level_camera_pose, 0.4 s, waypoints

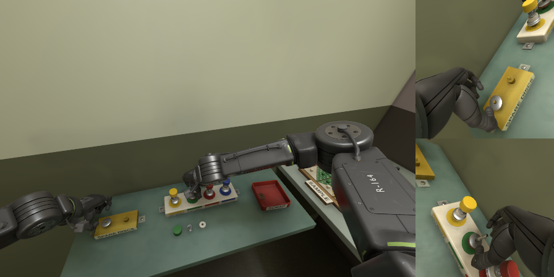R -55 490 380, 0 100 0, -61 1 79, 24, tips 14 14 91, 13 64 91, 5 37 62, -8 34 55, -18 33 49. L -329 498 287, 0 100 0, -14 0 -99, 23, tips 13 -14 90, 14 -64 92, 5 -37 62, -8 -34 55, -18 -33 50. Base. Camera 1315, 0 56 83, 100 0 0
R486623345500600500439501579024t500500500i500500500m500500500r500500500l500500500 L418624322500600500486500401023t500500500i500500500m500500500r500500500l500500500 B500500500

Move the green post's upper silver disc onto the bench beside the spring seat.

R486629345500600500439500579024m500500499 L418624322500600500486500401024t500501500m500500499
